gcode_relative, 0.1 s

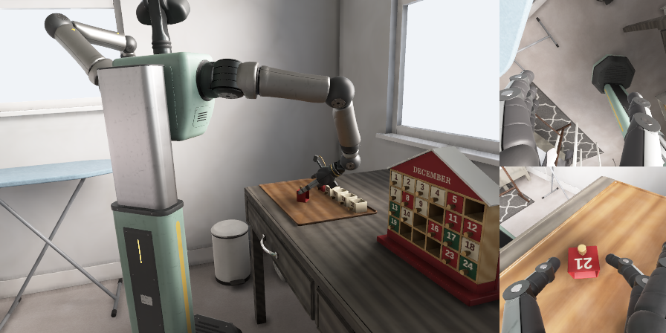R 437 -381 840, 9 80 -59, 99 -12 -2, 65, tips 0 -42 145, 23 102 129, 0 41 147, -23 103 129. L 360 430 1197, 0 0 -100, 0 -100 0, 126, tips 0 76 145, 23 -74 147, 0 -74 147, -23 -74 147. Base. Camera -940 -756 1303, 88 41 -24, 40 -91 -5

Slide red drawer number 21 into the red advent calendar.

T1 G91 G1 X-0.1 Y-0.1 Z-7.6 A0.0 B0.0 C0.0 S65.7
